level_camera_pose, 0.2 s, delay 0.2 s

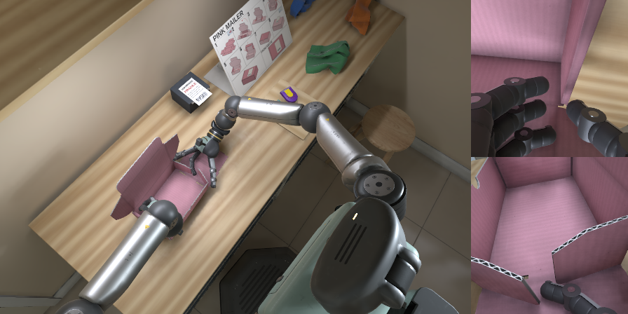R -104 1147 439, -52 41 -75, -80 8 59, 126, tips 0 -96 132, 23 87 141, 0 101 131, -23 -3 139. L -238 1073 267, -45 84 32, -54 3 -84, 18, tips 0 25 145, 23 -10 144, 0 -11 144, -23 0 136. Base. Camera 1999, 5 91 40, 100 -5 0
R474787360448541425420508559126t500500500i500500500m500500500r500500500 L441768317455584532446503416018t500500500i500500500m500500500r500500500 B500500500

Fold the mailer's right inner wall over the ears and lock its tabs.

Rr500502501 L449767318476595519447504416050t500510500i500476503m500478502r500467510
